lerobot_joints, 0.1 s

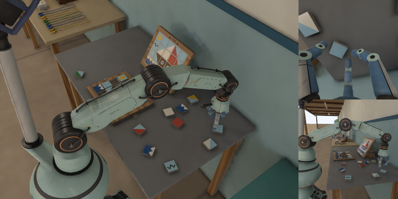R joints 33 55 51 4 67 -55, 546 -370 57, 0 -1 -100, 93 36 -1, 49, tips 0 -64 147, 15 8 146, -15 9 147. Torso joints 270. Base. Camera -298 -577 1074, 54 40 -74, 60 -80 1
{"j1.pos": 33.2, "j2.pos": 55.1, "j3.pos": 50.7, "j4.pos": 4.1, "j5.pos": 67.2, "j6.pos": -55.5, "grip.pos": 35, "thumb_x.pos": 0.0, "thumb_y.pos": -63.6, "thumb_z.pos": 146.6, "index_x.pos": 15.0, "index_y.pos": 8.5, "index_z.pos": 146.5, "middle_x.pos": -15.0, "middle_y.pos": 8.7, "middle_z.pos": 146.6, "t1.pos": 270.0, "forward.pos": 0.0, "left.pos": 0.0, "turn_left.pos": 0.0}

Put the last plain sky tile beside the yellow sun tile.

{"j1.pos": 34.3, "j2.pos": 58.8, "j3.pos": 44.9, "j4.pos": 4.2, "j5.pos": 68.8, "j6.pos": -58.4, "grip.pos": 35, "thumb_x.pos": 0.0, "thumb_y.pos": -64.0, "thumb_z.pos": 146.4, "index_x.pos": 15.6, "index_y.pos": 8.8, "index_z.pos": 146.6, "middle_x.pos": -14.8, "middle_y.pos": 8.7, "middle_z.pos": 146.6, "t1.pos": 270.0, "forward.pos": -0.1, "left.pos": 0.2, "turn_left.pos": 0.0}
